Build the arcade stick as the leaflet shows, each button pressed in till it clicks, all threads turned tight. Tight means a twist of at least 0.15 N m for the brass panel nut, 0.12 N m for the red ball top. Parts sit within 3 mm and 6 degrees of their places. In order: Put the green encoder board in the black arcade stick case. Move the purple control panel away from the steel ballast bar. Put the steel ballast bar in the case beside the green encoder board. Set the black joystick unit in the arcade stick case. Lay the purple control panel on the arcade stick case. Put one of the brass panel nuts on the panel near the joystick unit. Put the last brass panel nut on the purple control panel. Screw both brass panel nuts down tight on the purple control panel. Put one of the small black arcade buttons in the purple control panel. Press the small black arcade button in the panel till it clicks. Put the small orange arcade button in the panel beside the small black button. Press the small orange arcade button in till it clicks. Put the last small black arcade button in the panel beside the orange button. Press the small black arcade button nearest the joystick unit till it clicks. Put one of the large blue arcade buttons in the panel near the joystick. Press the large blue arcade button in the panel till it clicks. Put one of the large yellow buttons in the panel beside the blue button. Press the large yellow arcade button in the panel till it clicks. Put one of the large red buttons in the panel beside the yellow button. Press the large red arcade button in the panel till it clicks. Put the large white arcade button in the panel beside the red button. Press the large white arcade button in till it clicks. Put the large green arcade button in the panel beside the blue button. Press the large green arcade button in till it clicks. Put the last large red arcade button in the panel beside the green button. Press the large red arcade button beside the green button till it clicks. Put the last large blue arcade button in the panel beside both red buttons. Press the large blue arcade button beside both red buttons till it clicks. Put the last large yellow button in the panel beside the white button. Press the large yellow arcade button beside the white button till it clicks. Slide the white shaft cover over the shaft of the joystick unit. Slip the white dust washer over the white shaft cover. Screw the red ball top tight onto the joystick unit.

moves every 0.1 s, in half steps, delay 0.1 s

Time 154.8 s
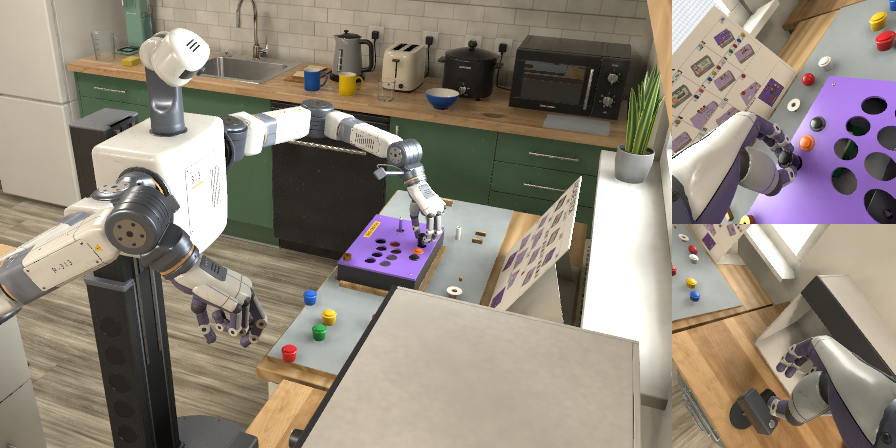C527 R464647443500600500600500504035t515522624i523572626m506572625r490541566l479539560e370639451 L561701626500600500438500579015t515468624i524437626m506438625r490458556l478458551e489647703

hold
hold
hold
L500500500t501487496i499508497m500506497r500499500
